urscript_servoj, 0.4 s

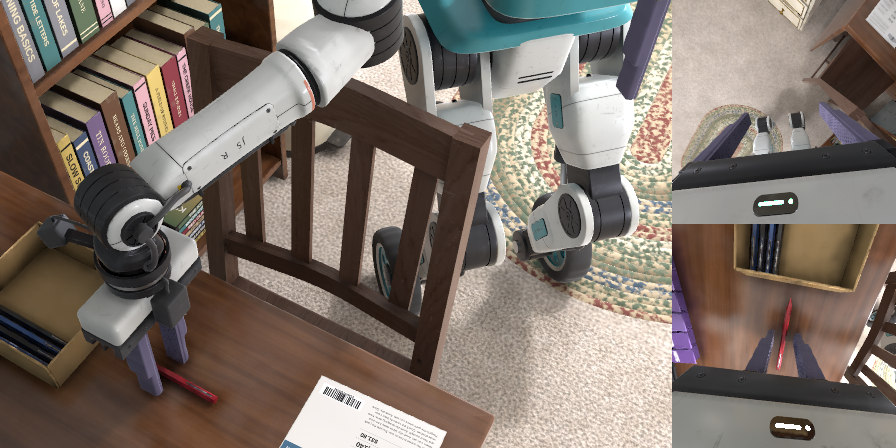R joints 80 25 98 38 93 78 69, 472 -657 14, 3 -3 -100, -72 69 -4, 36. L joints 112 -3 -89 70 111 -97 74, 434 -77 273, 0 0 -100, 0 -100 0, 128. Torso joints 298. Camera 961 -578 802, -62 15 -77, 25 97 -1
servoj([1.3982, 0.4422, 1.7142, 0.6627, 1.6284, 1.3633, 1.2102]) # right
rq_move(183) # right
servoj([1.9582, -0.0545, -1.5607, 1.2182, 1.9397, -1.6904, 1.2984]) # left
rq_move(0) # left
set_torso([0.298])

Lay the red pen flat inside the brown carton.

servoj([1.3965, 0.4326, 1.7118, 0.6744, 1.6278, 1.3565, 1.2083]) # right
rq_move(254) # right
servoj([1.9581, -0.0553, -1.5608, 1.2172, 1.9397, -1.6908, 1.2982]) # left
